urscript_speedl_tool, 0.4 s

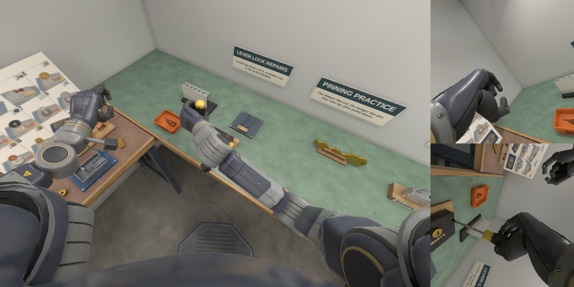R -55 449 405, 28 40 87, -96 4 29, 25, tips 14 25 124, 20 64 125, 4 65 125, -13 64 121, -28 61 109. L -337 386 395, 1 64 77, 0 77 -64, 6, tips 18 -32 107, 18 -62 108, 7 -43 74, -10 -40 66, -21 -39 60. Base. Head 3 58. Camera 636, 0 85 53, 100 0 0

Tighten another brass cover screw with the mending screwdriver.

speedl(in_tool([0.000, 0.003, 0.000, 0.45, 0.02, 0.21]), a=5) # right
rq_move(227) # right
set_thumb([0.000, 0.000, 0.000]) # right
set_index([0.000, 0.000, 0.000]) # right
set_middle([0.000, 0.000, 0.000]) # right
set_ring([0.000, 0.000, 0.000]) # right
set_little([0.000, 0.000, 0.000]) # right
speedl(in_tool([0.000, 0.000, 0.000, 0.00, 0.00, 0.00]), a=5) # left
rq_move(239) # left
set_thumb([0.000, 0.000, 0.000]) # left
set_index([0.000, 0.000, 0.000]) # left
set_middle([0.000, 0.000, 0.000]) # left
set_ring([0.000, 0.000, 0.000]) # left
set_little([0.000, 0.000, 0.000]) # left
set_base([0.000, 0.000, 0.000])
set_head([0.00, 0.00])
